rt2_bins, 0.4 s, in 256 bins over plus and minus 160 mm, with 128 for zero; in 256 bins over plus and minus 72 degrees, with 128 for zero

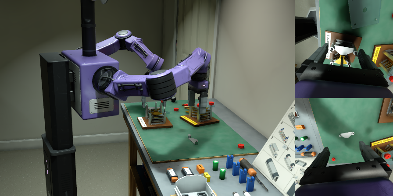R 413 -336 176, 0 0 -100, 13 99 0, 94. L 364 -34 100, 0 0 -100, 97 -24 0, 94. Base. Camera -423 -1548 673, 42 85 -30, 90 -44 2

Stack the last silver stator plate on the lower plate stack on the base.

0 128 129 129 128 128 128 0 129 129 146 128 128 128 0 128 128 128
